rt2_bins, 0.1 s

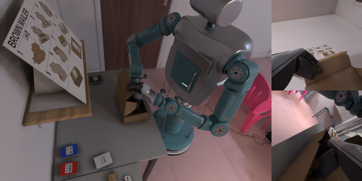R 431 -50 18, 28 -2 -96, 20 98 4, 57, tips 12 11 124, 20 81 125, 4 84 125. L 492 -7 231, 63 -71 -31, -37 8 -93, 0, tips 18 -44 122, 22 -56 125, 4 -53 123. Base. Camera 776 473 822, -38 -56 -73, -87 48 9

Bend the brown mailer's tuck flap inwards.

0 128 128 128 128 128 128 99 128 128 128 128 128 128 128 128 128 127 128 121 126 120 128 255 127 131 130 129 127 129 128 128 128 128 128 128
